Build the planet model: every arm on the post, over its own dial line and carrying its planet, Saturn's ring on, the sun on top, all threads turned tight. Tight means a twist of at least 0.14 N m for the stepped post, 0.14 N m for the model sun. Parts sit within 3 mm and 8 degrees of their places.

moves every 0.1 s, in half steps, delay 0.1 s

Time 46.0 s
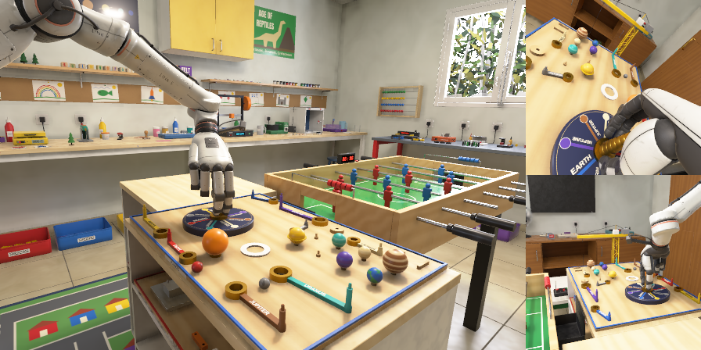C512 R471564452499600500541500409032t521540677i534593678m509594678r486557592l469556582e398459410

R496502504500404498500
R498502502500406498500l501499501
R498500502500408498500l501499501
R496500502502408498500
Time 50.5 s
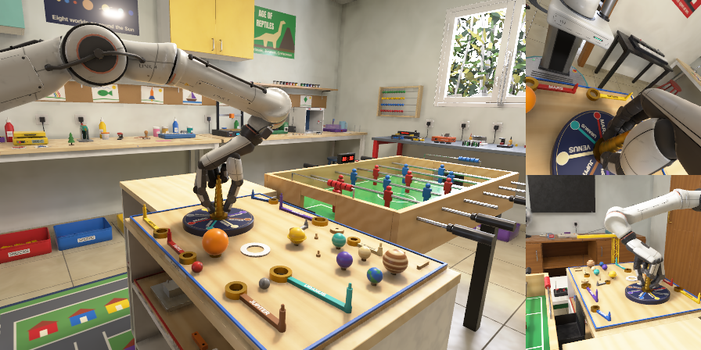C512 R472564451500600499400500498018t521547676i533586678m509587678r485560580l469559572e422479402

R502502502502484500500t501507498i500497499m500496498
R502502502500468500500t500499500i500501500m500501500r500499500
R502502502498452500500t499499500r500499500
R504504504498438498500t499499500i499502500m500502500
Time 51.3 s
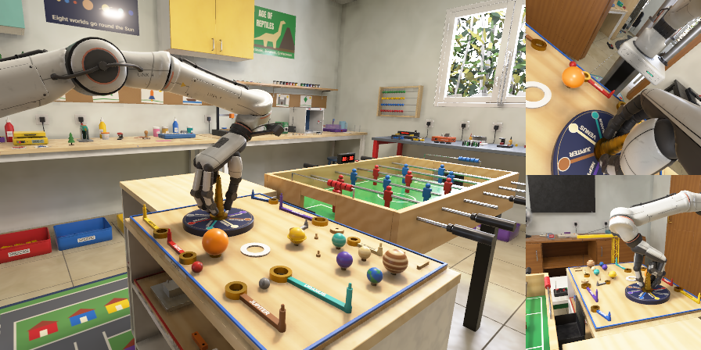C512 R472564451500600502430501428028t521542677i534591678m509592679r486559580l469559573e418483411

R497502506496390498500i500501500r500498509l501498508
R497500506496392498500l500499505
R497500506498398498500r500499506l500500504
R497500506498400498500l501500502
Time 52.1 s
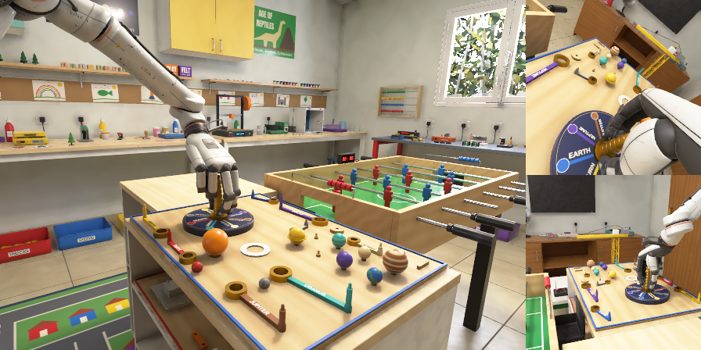C512 R471564452499600500571500430033t521540677i533593678m509594678r486557593l470556584e392450405

R496500502502408498500
R498502500502408498500l501500500
R498502502502412498500
R496502502502424500500
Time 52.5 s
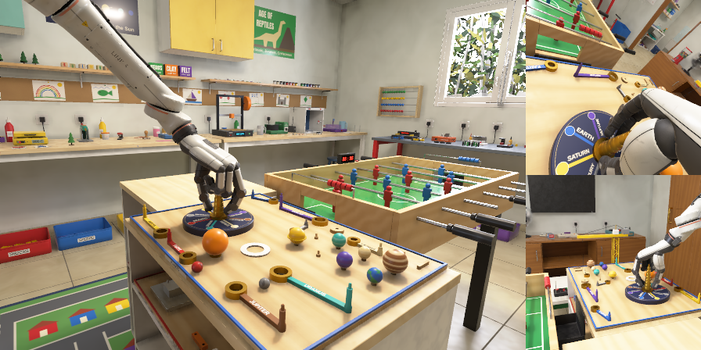C512 R471564452500600499600500493033t521540677i533593678m509594678r486557594l470555585e385439391

R498500502502442500500
R500500502504468500500
hold
hold
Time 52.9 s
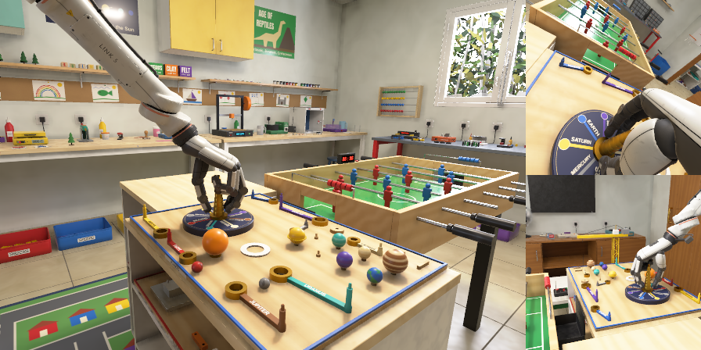C512 R470564452500600499596500528033t521540677i533593678m509594678r486557594l470555584e384435384

hold
Rt501503500i500498500m500498500
Rt501505500i500496500m500495500
Rt500505500i500495500
Rt500504500i500495500m500495500
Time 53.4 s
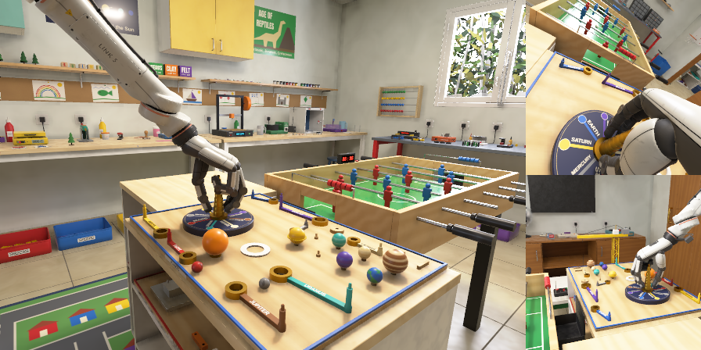C512 R470564452500600500596500528028t521542677i534592678m509592678r486557594l470555584e383435383

Rt500504500i500495500m500495500
Rt500504500i501500500m501500500
Rt500504499i500498499m500498499
Rt501514496i499493498m500493497r500501497l500501497
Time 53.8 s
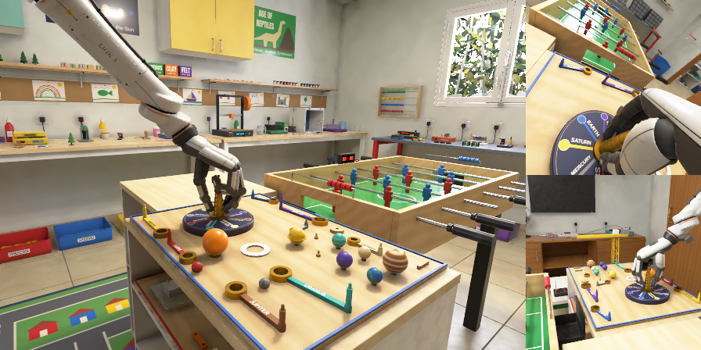C512 R470564452500600500596500528021t521546677i534588678m509589678r486557594l470555584e383435383

Rt502523492i497487496m499488495r500500496l501500496
Rt503526491i497487496m499487495r500500496l501501496
R502504502500504500500t503526491i498486496m499486495r500500496l501501496
R502504504500526500500r500500496
R502504504498550500500r500501496l500501497
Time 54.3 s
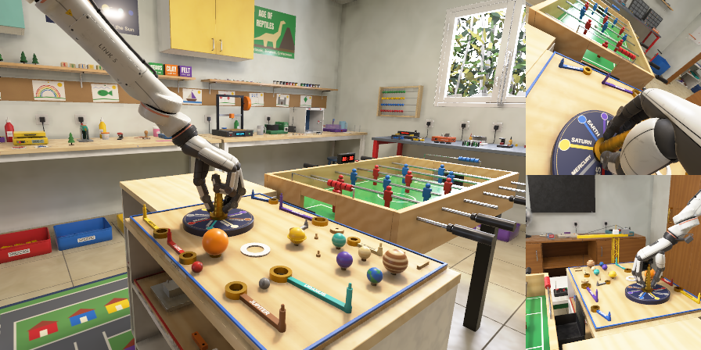C512 R470564452500600500596500527017t521548676i534586678m509587678r486557589l470557580e383435384

R501504506498570500500r500501496l500501497
R501504508498584500500
R503504508498590502500r499501496l500501497
R503504506498590502500
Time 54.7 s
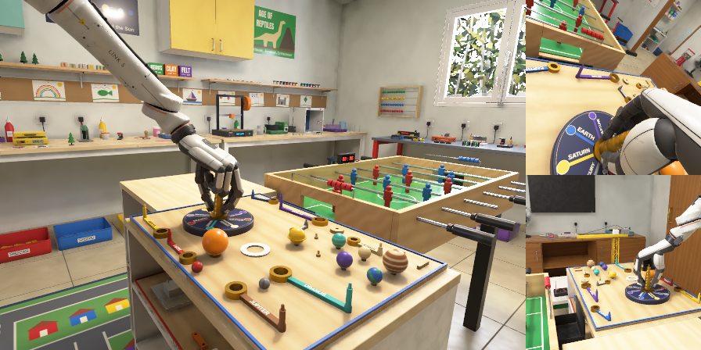C512 R471564452501600501598500478017t521547677i534585678m508586678r486558584l470558576e385439392

R503504506498592502500
R503506506498594502500t505527490r500502498l500501498
R505506507500596502500
R506506505500596502500
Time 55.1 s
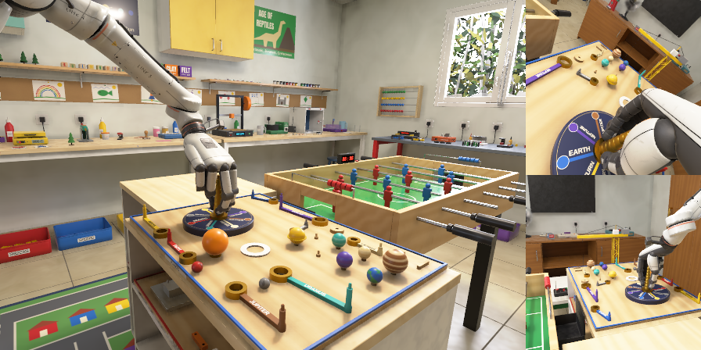C512 R471564452501600500560500420017t520547676i534585678m508587678r486559581l469559573e392451405

R506506505500596502500
R506506505502600504500
R506504503502602502500
R506506503502604502500
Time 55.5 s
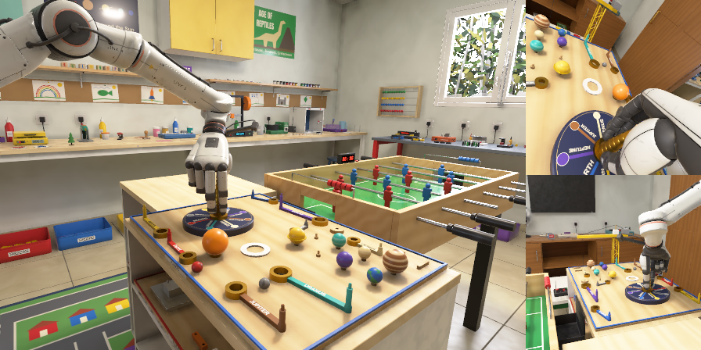C512 R471564452501600499491499400017t521548676i534585678m508587678r486560580l469560572e405469414

R506504503502592502500
R506504503504578502500
R506504503504564502500
R506504503502552502500
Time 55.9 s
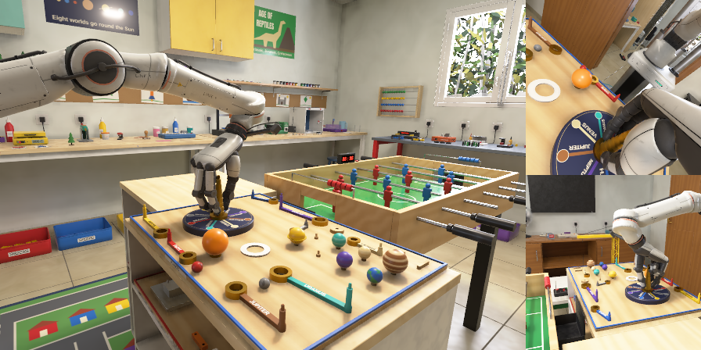C512 R472564452501600499429500430017t521548676i534585678m508587678r486560580l469560572e417484412

R504504502502548500500
R504504502502548500500
R504504502502550500500
R504504502502548500500
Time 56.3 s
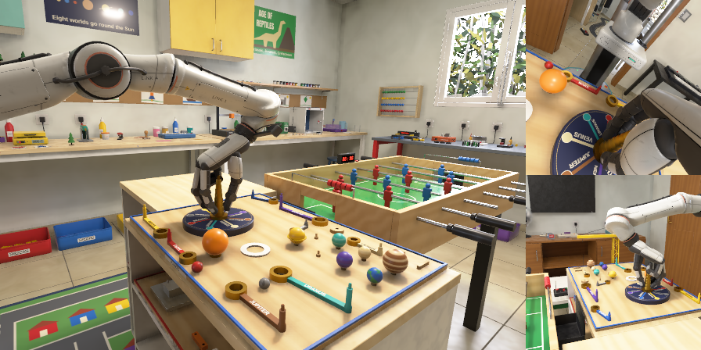C512 R472564452501600499410500457017t521547676i534585678m509587678r486560580l469560572e421485408

R504504502502546500500t507527491m500486494r499501499
R504504502502540500500
R504504502504524500500
hold
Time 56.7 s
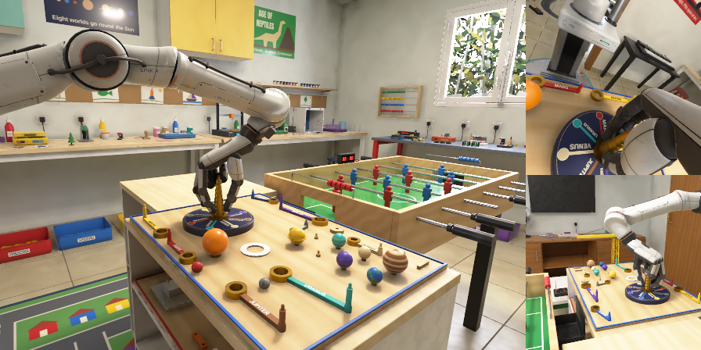C512 R472564451500600498400500494017t519548676i535584678m509587678r485561579l469560572e422481403

Rt510526491i496488496m499485493
R502502504500500500500
hold
hold
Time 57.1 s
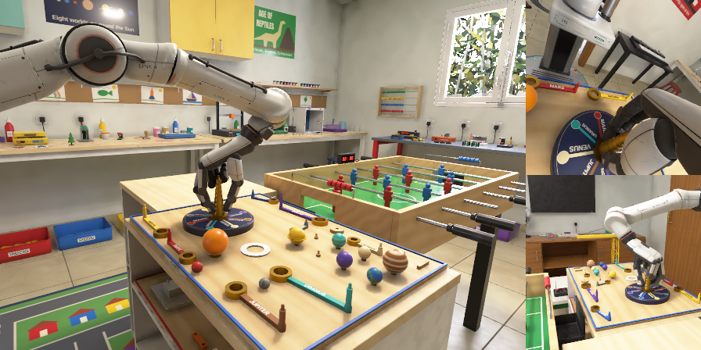C512 R472564451499600500400499497017t519548676i534585678m509587678r485561579l469560572e423480402

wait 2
Rt510524492i497489496m499487494
Rt505511497i499495498m499494497
Rt500499500i500501500m500501500
hold
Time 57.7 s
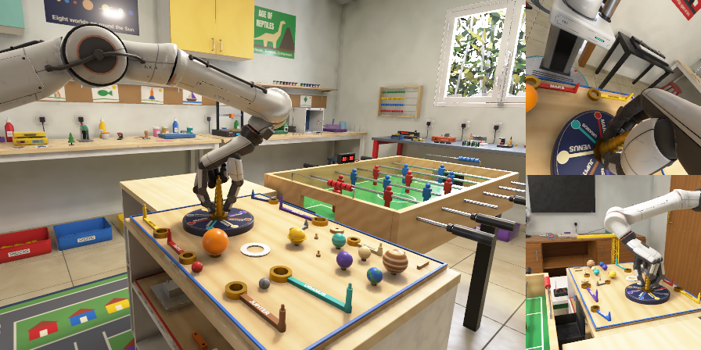C512 R472564451499600500400499497018t519547676i534585678m509588678r485561579l469560572e423480402

Rt500498500i500501500m501501500
R502504502t500498500i500502500m500502500
Rt500497500i500503500m500504500
Rt501491500i499510500m500509500r500498506l501498505
Rt502492500m500507500r500498505l500498504
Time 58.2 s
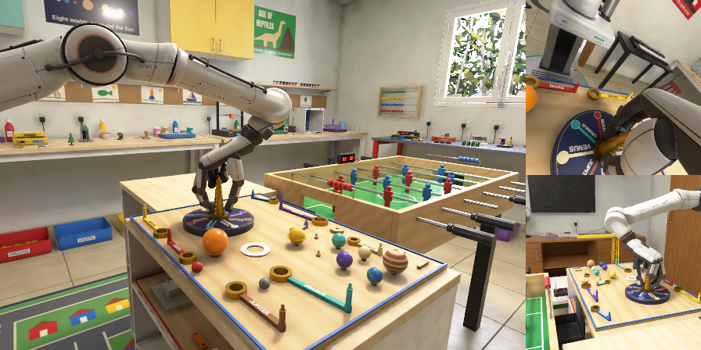C512 R472564451500600500400500497026t518543676i534590678m509592678r485561579l469560572e422479402

Ri500506500r501497510l500497508
Rt502498500i500501500m500500499l500500505
Rr500500505l500501504
Rr500500503l501500502
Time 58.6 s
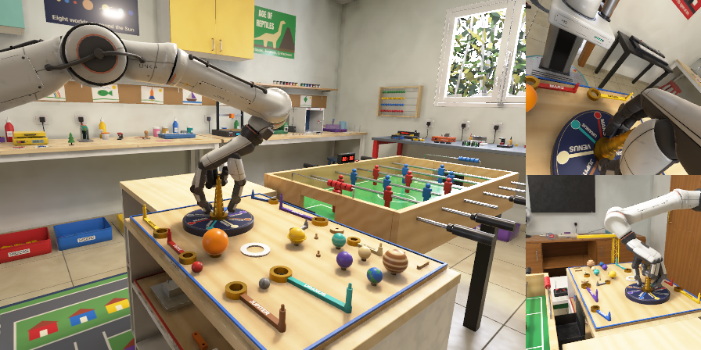C512 R472564451500600500400500498040t521536676i534597678m509597678r486557590l469557580e423479402

R502490504r500500503l501500502
R502472504
R502448504l500499502
R502428504
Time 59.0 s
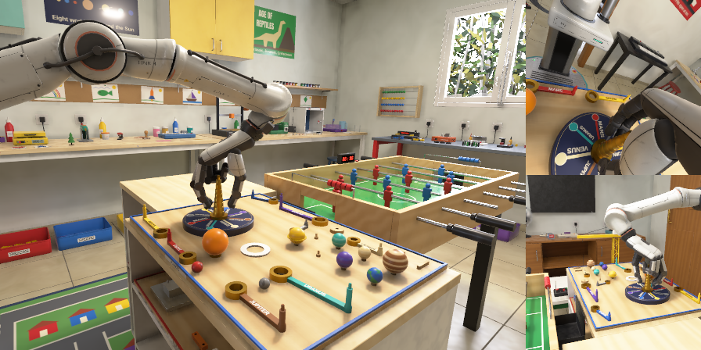C512 R472560451500600500400500498040t521536676i534597678m509597677r486557593l469557583e422478402

R502424502l501499501
R502442502l501499501
R502466504
hold
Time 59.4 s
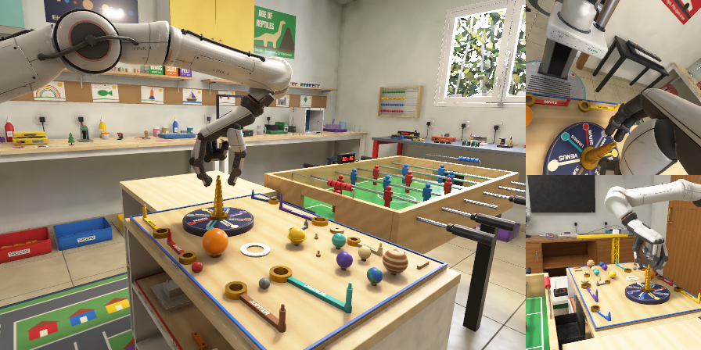C512 R472545451500600501400500498040t521536676i534597678m509597677r486557593l470556584e421475401

hold
hold
hold
Ri500501500
Rt500492502i499510502m499492495
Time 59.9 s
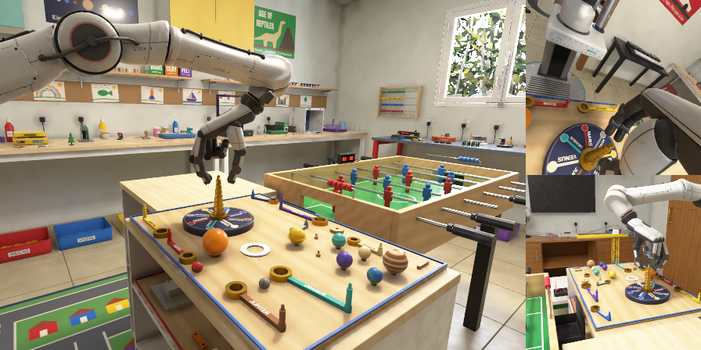C512 R472544451500600500400500498040t521536676i534597678m509597677r486557593l470555585e421475401

Rt500475503i496528503m498475477
Rt500462501i493536501m498468453
Rt500461497i490537496m500477443
Rt500473496i492523495m501491461
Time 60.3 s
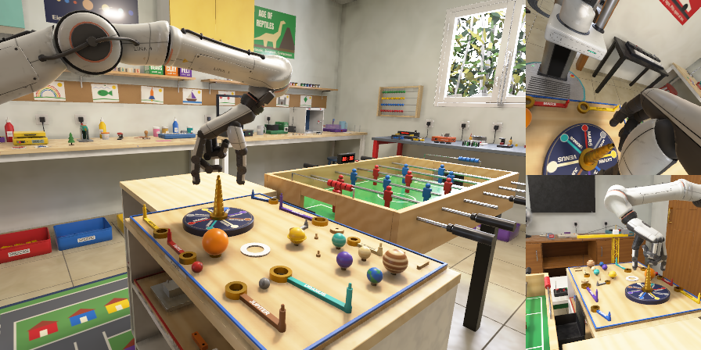C512 R472544451500600500400500498073t521504679i528631681m507566639r486557593l470555585e421475401

Rt500486497m502499478
Rm501500491
hold
R502502502500496500500t500503501i499496501
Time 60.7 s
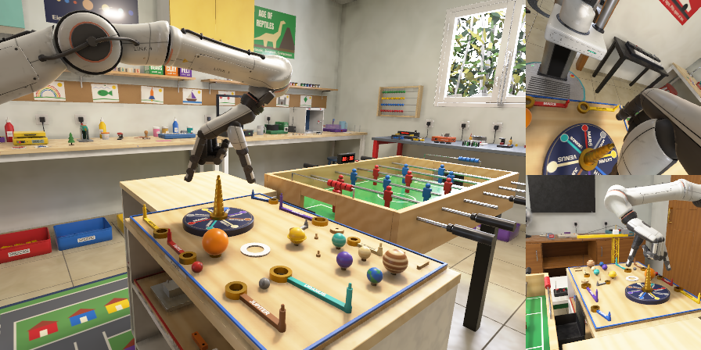C512 R472544451500600500400500498099t521484675i522647677m509562606r486557593l470555585e421475401

R498506500498480496500t500509501i499491501
R496510500497462494500t500511501i500488501
R494512497497444490500t500512500i500492499
R499514494497434490500t500511500i500495498
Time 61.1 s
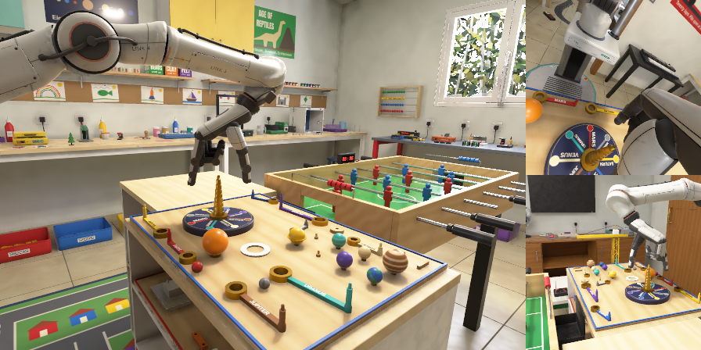C512 R471545451503600500403503478082t521495677i521634680m509562606r486557593l470555585e419475403

R511512495497428490500t500512500i500493499
R527510497497426492500t500513500i500489500
R544506499495426493500t500512500i500487500
R558504500495426493500t500511500i500488500
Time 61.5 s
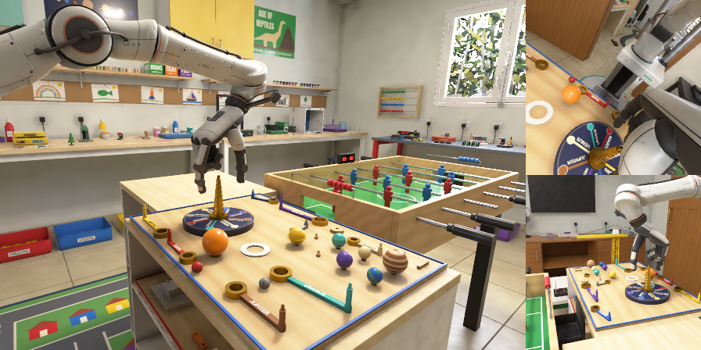C512 R475547449509600503428509431061t521510677i521623678m509562606r486557593l470555585e413471407

R566502503494426495500t500509497i500488492
R572500504495426493500t500509492i500488485
R578500507497426494500t501510484i502489480
R578500509497428492500i501497491
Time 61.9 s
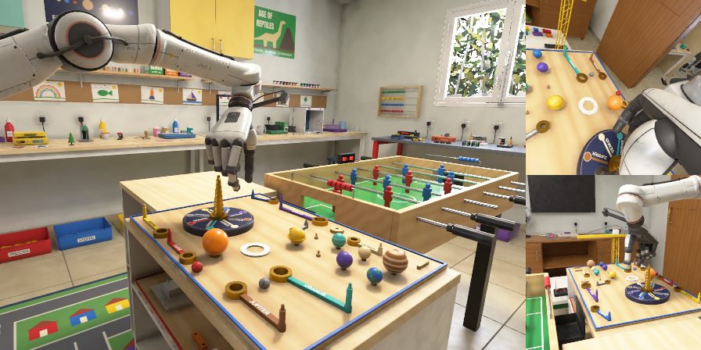C512 R489547449509599506476508403038t521524671i521605666m509562606r486557593l470555585e412473410

R578506509497428492500i501498494
R577510511499426490500t501506493i500496499
R577514513499426490500t501503496i501498497
R573518514501426490500t501501498i500500499
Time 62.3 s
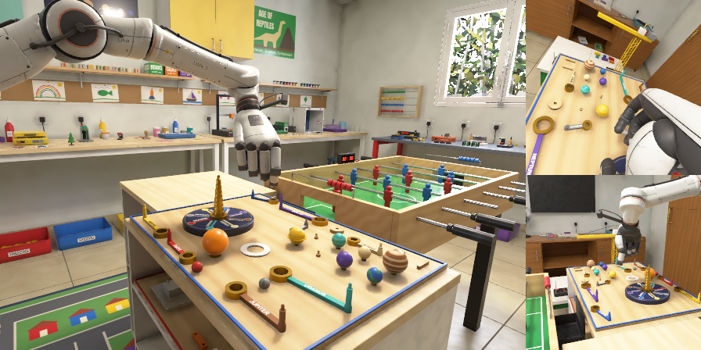C512 R505548450508599509531506405027t523532657i523600657m509562606r486557593l470555585e411468407

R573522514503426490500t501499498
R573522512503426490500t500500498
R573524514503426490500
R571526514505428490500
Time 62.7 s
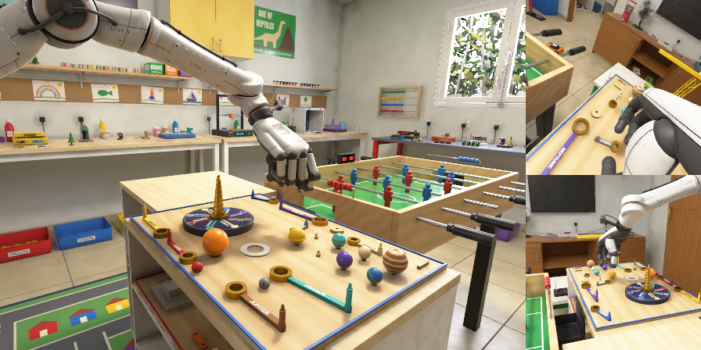C512 R521553452505599513577504436028t523532655i523601656m509562606r486557593l470555585e411462402

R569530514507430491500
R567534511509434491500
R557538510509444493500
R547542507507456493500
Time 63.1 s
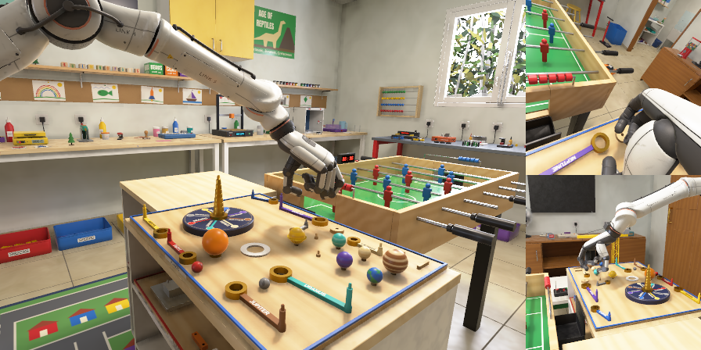C512 R534560455500598517598503483028t523532655i523601656m509562606r486557593l470555585e416464395

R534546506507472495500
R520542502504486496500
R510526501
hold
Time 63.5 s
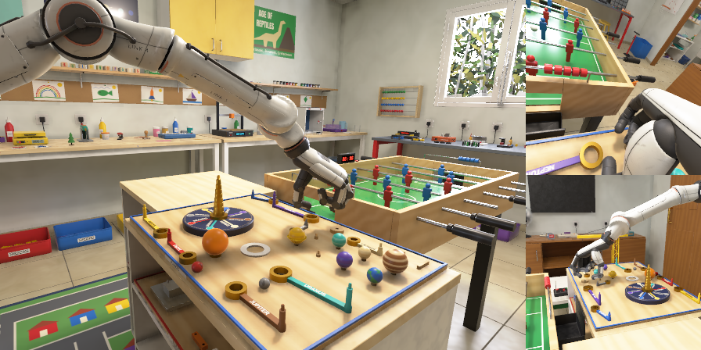C512 R540568456498598519600501501028t523532655i523601656m509562606r486557593l470555585e423470393

hold
hold
R492510517502490498500
R483514530502478498500
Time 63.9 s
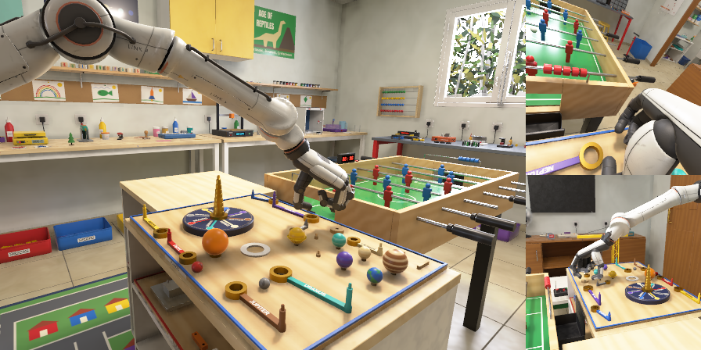C512 R540569456499598520600500502028t523532655i523601656m509562606r486557593l470555585e423470393

R478516532500476500500
R481514526500480500500
R488510517500488500500
hold
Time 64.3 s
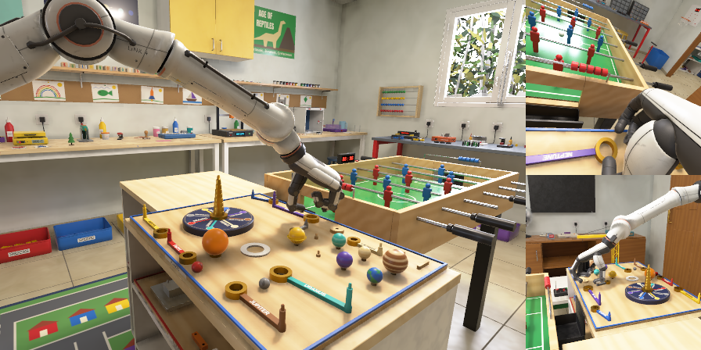C512 R535571461497598520598500518028t523532655i523601656m509562606r486557593l470555585e423470393

hold
hold
R500520504
R498536504
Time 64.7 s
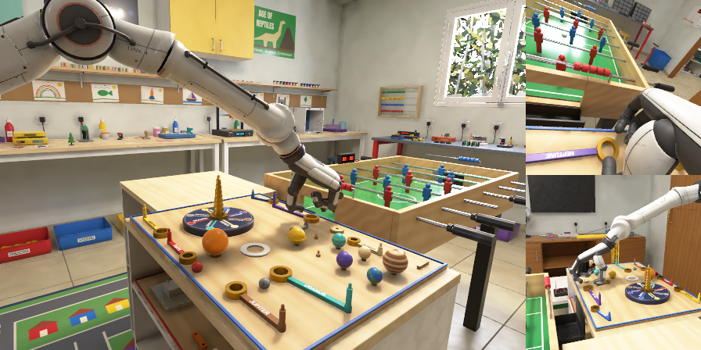C512 R535571462497598520598499519028t523532655i523601656m509562606r486557593l470555585e423470393

R498538504
R500526502
R500514502
hold
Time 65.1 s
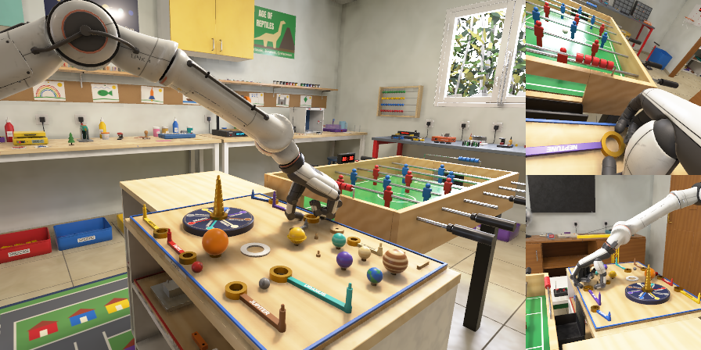C512 R535578462496598520598500519028t523532655i523601656m509562606r486557593l470555585e424473394

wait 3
R502506504
hold
R500506504
R500506502
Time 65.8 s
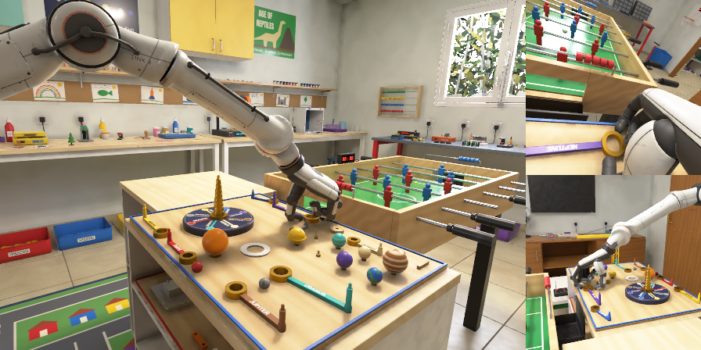C512 R535578462497598520598500519028t523532654i523601656m509562606r486557593l470555585e424473394

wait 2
Rt501507500i501495500
hold
Ri501495500
Rt500502499i500497499m500500499
Rt500509497i501489496m500500496r500500497l500501497
R500506504t501517494i503482493m500499495r500500496l501500496
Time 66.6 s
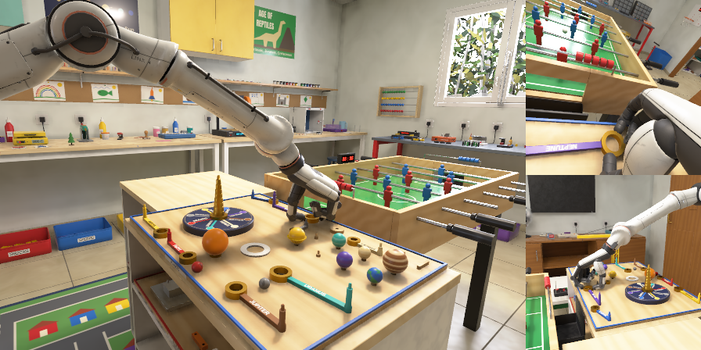C512 R535578462497598520598500519021t524537654i524597656m509562606r486557593l470555585e424473394

R500496504t502520493i504481492m500500495r500500496l501501496
R502480504t502521493i504480492m500500495r500500496l501501496
R502452504t502519494i503482493m500500496r500500496
R498424502500502502500t502520492i503480491m500500496r499501496l500501497
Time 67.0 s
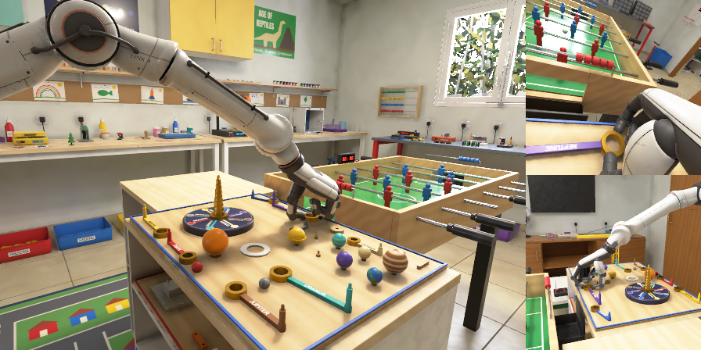C512 R535576462497598520598500519019t524539654i525596656m509562599r486557589l470557580e424472394

R484416500500510504500t501518493i502482492m500500496r499501496l500501497
R466428498499524506500t502520492i503480491m500500496r500501496l500501497
R450448497499536510500m500500496r500501496l500501497
R438462493499544512500m500501496l500501497
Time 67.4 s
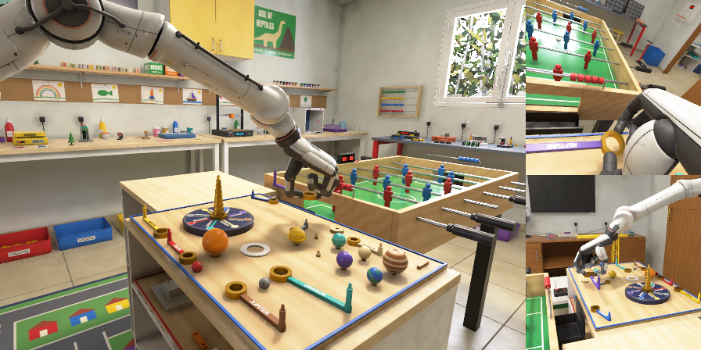C512 R531560461496598521600501510018t525539654i524596656m509562594r486558583l469558576e417463392

R429472490498552514500r499502498
R417476487498562516500m500502498r499502498
R405476486498570514500
R397476487499574510500
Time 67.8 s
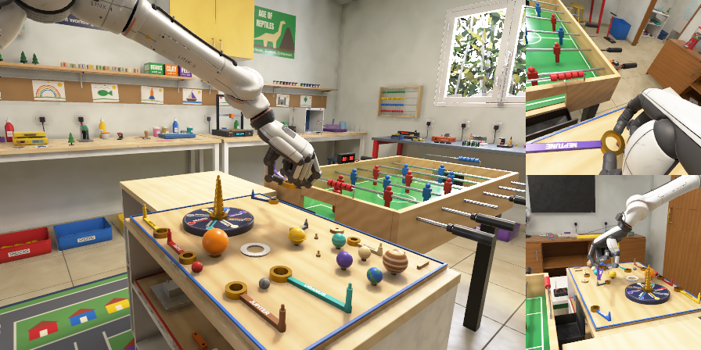C512 R516552459497597525595511471019t525539654i525596656m509563590r486560580l469559573e407452393

R397476487495574506500
R397476489492572501500
R408480492488564499500
R426486496488552499500
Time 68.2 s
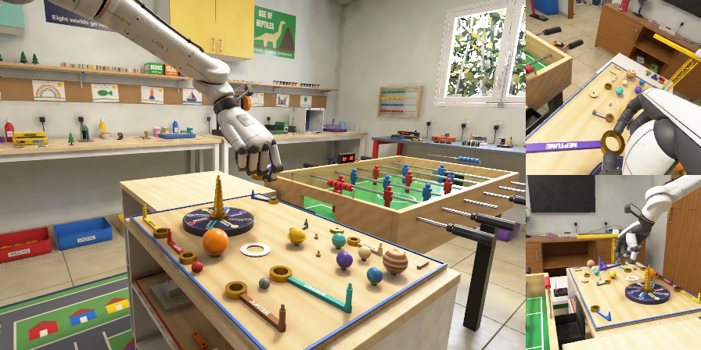C512 R494546455509597524566513426020t525539654i525596656m509564589r485560580l469559573e395445395

R432490497488548501500
R424490496486554500500
R428494498486552500500
R448504500488538501500
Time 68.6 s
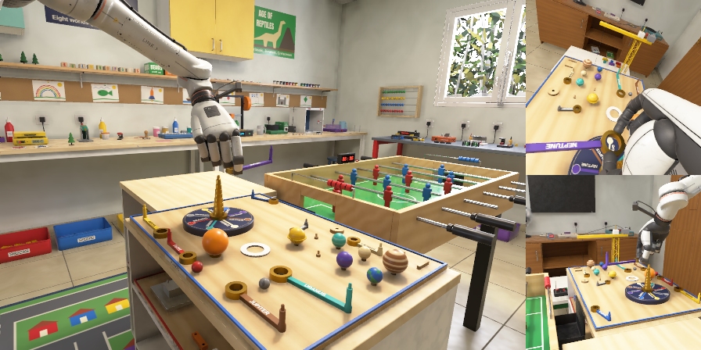C512 R478542453519598511531505405020t525539654i525596656m509564589r485560580l469559573e391447401

R472510501492522503500
R490508501496510504500
hold
hold
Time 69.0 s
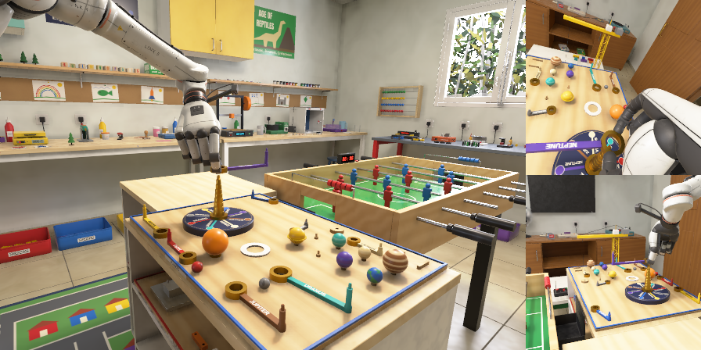C512 R471542452520598502513500401020t525539654i525596656m509564589r485560580l469559573e391450405

hold
R500528504498496500500
R499552506498494498500
R499568506498496498500
